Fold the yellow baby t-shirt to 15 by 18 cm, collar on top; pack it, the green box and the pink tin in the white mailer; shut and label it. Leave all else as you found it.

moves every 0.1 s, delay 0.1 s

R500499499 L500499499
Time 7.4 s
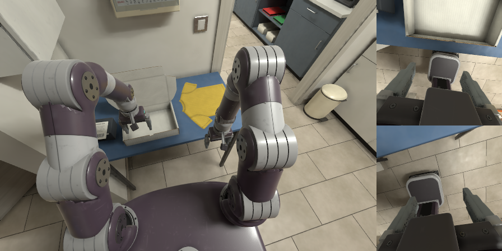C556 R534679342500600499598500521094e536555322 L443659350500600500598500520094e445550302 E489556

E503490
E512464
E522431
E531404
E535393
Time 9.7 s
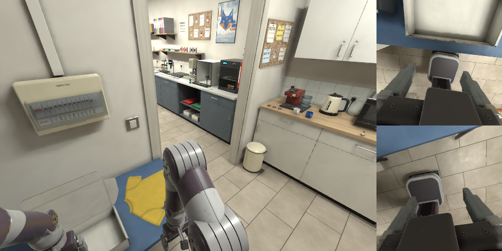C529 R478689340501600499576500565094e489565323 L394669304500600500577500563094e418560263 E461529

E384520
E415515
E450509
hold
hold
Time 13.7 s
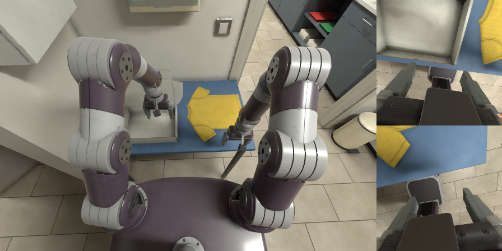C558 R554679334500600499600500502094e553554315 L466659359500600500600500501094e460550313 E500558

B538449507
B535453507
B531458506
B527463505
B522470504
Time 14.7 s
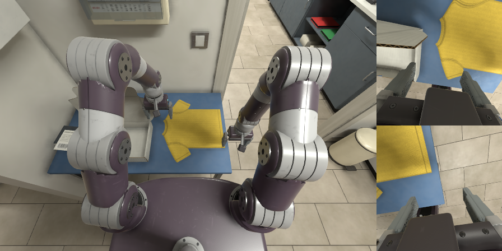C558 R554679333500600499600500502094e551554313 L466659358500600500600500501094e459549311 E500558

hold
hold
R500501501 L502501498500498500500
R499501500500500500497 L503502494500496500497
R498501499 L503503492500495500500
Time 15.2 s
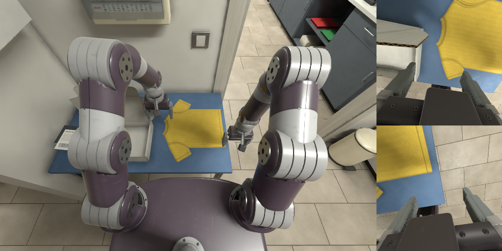C558 R554679334500600499600500502093e552554314 L467659358500600500600500503094e460549312 E500558

R498502500 L503504491500494500496
R498502501 L504504492500494500500
R498503501500500500496 L505505491500493500497
R498503501 L505506490500492500500
R498503501501500500497 L505506489500491500496
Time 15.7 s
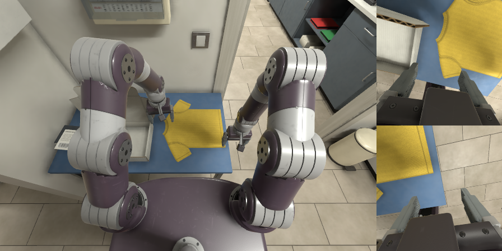C558 R553681335500600499600500502087e552556316 L469662354500600500599500515085e462549312 E500558

R497504501 L506507487500490500500
R497505501500500500496 L507509486500489500496
R497505501 L508510486500488500500
R496505502500500500496 L508511486500487500494
R496506503 L508512486501486500500
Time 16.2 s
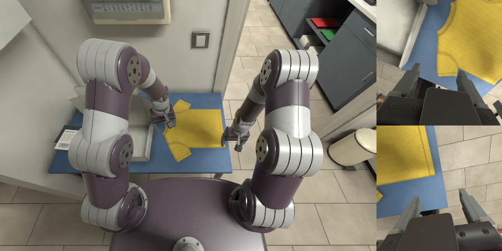C558 R552683336500600499600500502080e551558318 L473666348499600499594501533077e464550311 E500558

R496507502500500500496 L508513486501485499496
R495507502 L508513487500483499500
R495507503501500500495 L508514488500483500497
R495508503 L508515488500483500500
R496508503500500500495 L508515489500482500496
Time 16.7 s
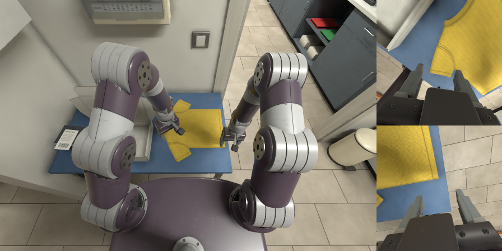C558 R549688338500600499600500502067e549563322 L478675341499600500578500562064e469554314 E500558

R495507503 L508516489500482500500
R495507503501500500496 L508516489500482499497
R495508503 L507516489500482499500
R495508503500500500496 L507516490500483500497
R496507502 L507515492500484500500
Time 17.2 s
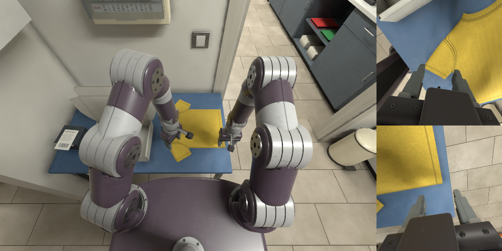C558 R547692340500600500600500502058e547566324 L482683336500600499555501583057e474559316 E500558

R496506502500500500496 L506514493500484500497
R496506503 L505514493501485500500
R496506502501500500497 L504513494501486499500
R496505502 L504512495500487499500
R497504502 L504510496500489500496
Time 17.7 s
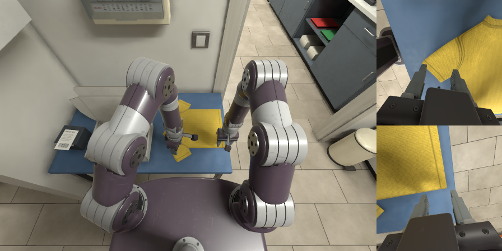C558 R545696341500600500600500502047e545570327 L485692332500600500528500596051e478566319 E500558

R497504501 L503509497500490500500
R497504501500500500496 L502508498500491500500
R498503501 L502508497500492500500
R498502501 L502507498501493500500
R498502500 L501506499501493500500
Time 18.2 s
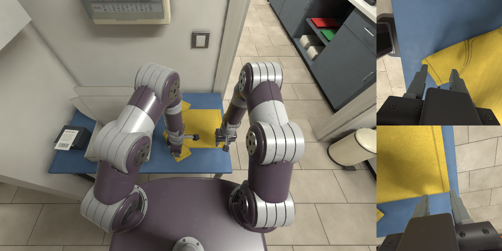C558 R544699342500600500600500502043e544573328 L487697331500600499510501600047e481571321 E500558

R498502500500500500497 L501505499500494500497
R498502500 L501504499500495500500
R498501501 L501503498500496500500
R499500500 L501502499
hold
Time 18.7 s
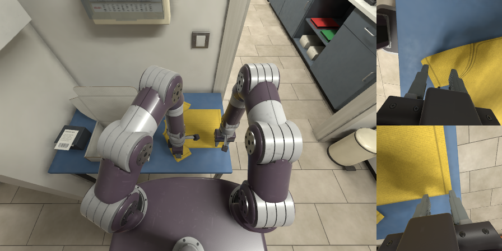C558 R543700343500600500600500502040e544574329 L487700330500600499499501600044e483574322 E500558

hold
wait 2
L499499499
R499498499 L499498499
L499498499
hold
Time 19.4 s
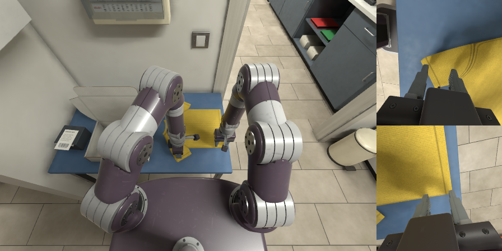C558 R543700343500600500600500502040e544574329 L487700330500600500499500600044e483573322 E500558

hold
R500500499
R500502499 L500502499
R499504499 L499504499
R499504499 L499505498
R499504498 L499505498500499500500
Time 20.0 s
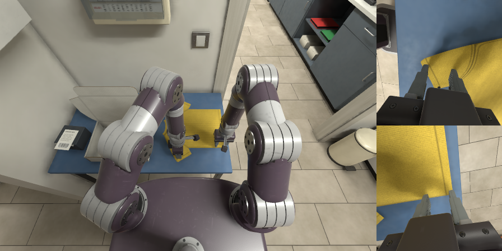C558 R543702343500600500600500502040e543576330 L487702330500600500499500600044e483575323 E500558

R500505498 L499505498
R500505498 L500505499
R500505498 L500505499
R499505499501500500500 L499505498
R499504499 L499504499
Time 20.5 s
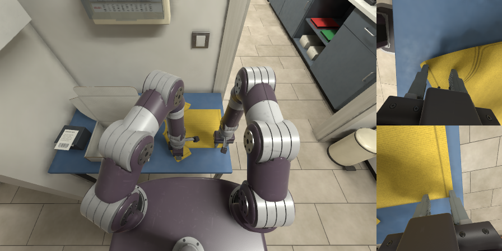C558 R543705342500600500600500502040e543579331 L487705330500600500498500600044e483578323 E500558

hold
hold
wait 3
R500501499 L499501499
R500502499 L499502499
L500502499
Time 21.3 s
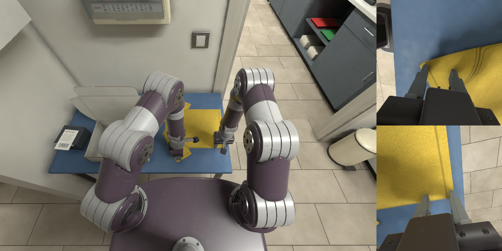C558 R543706342500600500600500502040e543579331 L487706330500600500498500600044e483579323 E500558

R499500500
hold
R500500499
hold
hold
hold
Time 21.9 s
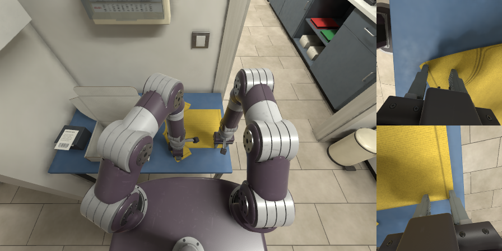C558 R543706343500600500600500502040e543580331 L487706330500600500498500600044e483579323 E500558

hold
R500501499 L499501499
hold
R500501499 L500501499
L500502499
R499502499500500500494 L499502499501500500493
L499501500
R498501499500500500496 L500502502500500500495
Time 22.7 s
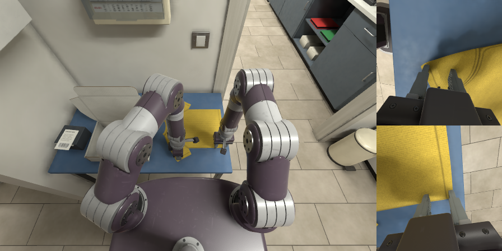C558 R543707343500600501600500502034e543580332 L487707330500600500498500600037e483580323 E500558

R497502499 L500502502
R496502499499500500494 L499501502500500500495
R496501498 L499502502
R497501498500500500496 L499502503500500500495
R497502499 L499502503
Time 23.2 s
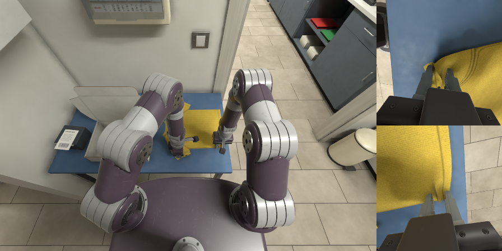C558 R541706343500600500600500502021e542580332 L487707332500600500498500600023e482580324 E500558

R496502499500500500495 L499501502501500500495
R496501499 L499501502
R496501499500500500495 L499502502500500500494
L499502503
R497502498500500500496 L499502502500500500496
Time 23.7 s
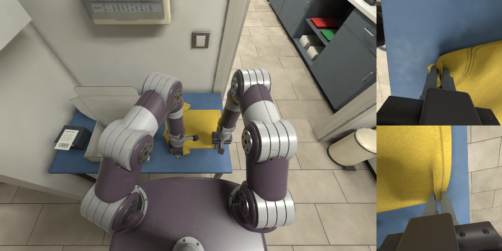C558 R540706343500600501600500501012e541580331 L487707333500600500498500600013e482580325 E500558

R496502498 L499502502
R496501498499500500497 L499501502500500500497
R497501499 L499502503
R497502499 L500502503
R497502499
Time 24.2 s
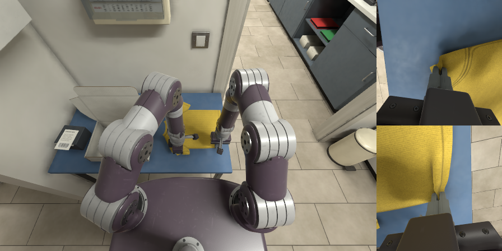C558 R539706343500600500600500501004e540580332 L487707335500600499498501600004e482580325 E500558

hold
R499501499500500500490 L499501500
hold
hold
R499502499 L500502499
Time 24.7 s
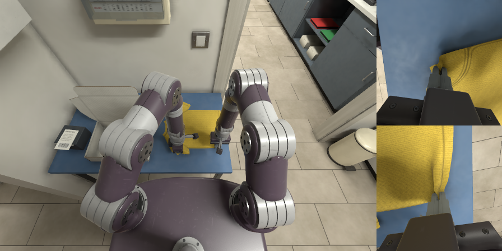C558 R538706343500600501600500501003e540580331 L487706335500600500498500600004e482580325 E500558

hold
hold
R499501499
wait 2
R500502499
hold
R499501499
